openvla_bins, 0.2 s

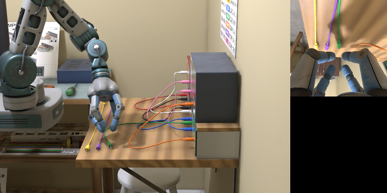R -119 93 1558, 16 93 -33, 82 -31 -49, 29, tips 0 -24 158, 24 0 158, 0 24 157, -24 0 158. Base. Camera 604, -2 -96 -29

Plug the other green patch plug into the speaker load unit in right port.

130 145 129 128 127 128 47 128 128 128 128 128 128 128 128 128 128 128 128 128 128 128
